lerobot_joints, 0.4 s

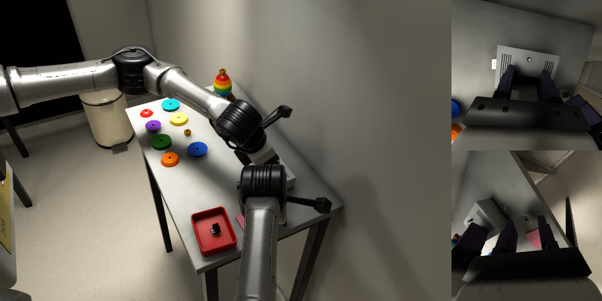R joints 74 43 -75 103 -112 74 -92, 588 -172 52, 36 22 -91, -42 -83 -37, 40. L joints 85 6 -87 77 -122 82 72, 635 -49 66, 47 1 -89, 1 -100 -1, 43. Torso joints 323. Base. Camera 299 -545 684, 30 65 -70, 91 -42 -1
{"right_j1.pos": 73.9, "right_j2.pos": 42.8, "right_j3.pos": -74.7, "right_j4.pos": 102.8, "right_j5.pos": -112.1, "right_j6.pos": 74.3, "right_j7.pos": -92.0, "right_grip.pos": 42, "left_j1.pos": 84.5, "left_j2.pos": 6.4, "left_j3.pos": -87.0, "left_j4.pos": 76.7, "left_j5.pos": -122.2, "left_j6.pos": 82.3, "left_j7.pos": 71.9, "left_grip.pos": 46, "t1.pos": 322.7, "forward.pos": 0.0, "left.pos": 0.0, "turn_left.pos": 0.0}

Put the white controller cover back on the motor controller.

{"right_j1.pos": 73.9, "right_j2.pos": 42.8, "right_j3.pos": -74.6, "right_j4.pos": 102.8, "right_j5.pos": -112.1, "right_j6.pos": 74.3, "right_j7.pos": -92.0, "right_grip.pos": 42, "left_j1.pos": 84.5, "left_j2.pos": 6.4, "left_j3.pos": -87.0, "left_j4.pos": 76.6, "left_j5.pos": -122.3, "left_j6.pos": 82.2, "left_j7.pos": 71.9, "left_grip.pos": 64, "t1.pos": 322.6, "forward.pos": 0.1, "left.pos": 0.1, "turn_left.pos": 0.0}
